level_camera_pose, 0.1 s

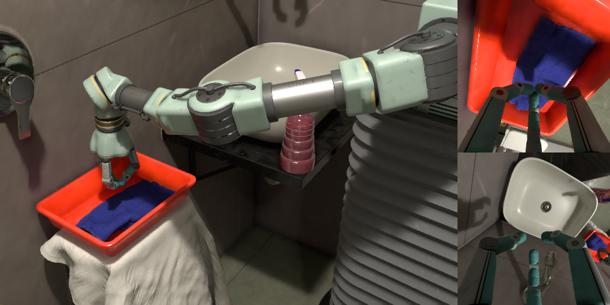R 156 315 1467, 0 100 0, -61 0 -79, 30, tips 0 -23 147, 20 12 147, -20 12 147. L -265 704 974, -4 100 1, 95 3 32, 3, tips 0 11 144, 8 -4 143, -7 -4 143. Camera 1482, 0 54 84, 100 1 0
R539579617500600500439500421030t500500500i500500500m500500500 L434676493496600501595503532003t500500500i500500500m500500500

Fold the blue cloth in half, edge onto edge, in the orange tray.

Ri500500501m500500501 L431676487494600501587505550011t500505502i506496504m493496504
